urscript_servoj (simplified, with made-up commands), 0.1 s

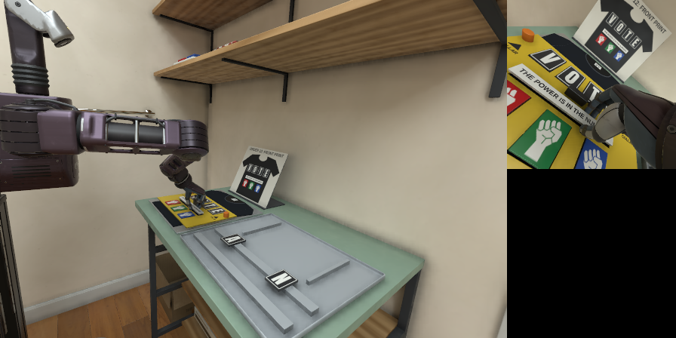R joints 90 11 -117 104 42 -67 109, 483 67 830, 0 6 -100, 100 7 0, 18, tips 12 24 104, 20 54 105, 5 55 105, -9 35 47, -18 35 43. Torso joints 627. Camera 180 -808 1186, 53 82 -21, 84 -53 6
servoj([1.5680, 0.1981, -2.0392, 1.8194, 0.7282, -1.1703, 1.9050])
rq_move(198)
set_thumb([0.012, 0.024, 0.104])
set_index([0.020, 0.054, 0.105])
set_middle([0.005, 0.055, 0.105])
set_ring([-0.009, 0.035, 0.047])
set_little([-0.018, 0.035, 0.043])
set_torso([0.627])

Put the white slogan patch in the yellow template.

servoj([1.5681, 0.1983, -2.0392, 1.8199, 0.7272, -1.1708, 1.9058])
rq_move(179)
set_thumb([0.012, 0.020, 0.104])
set_index([0.020, 0.059, 0.105])
set_middle([0.005, 0.059, 0.105])
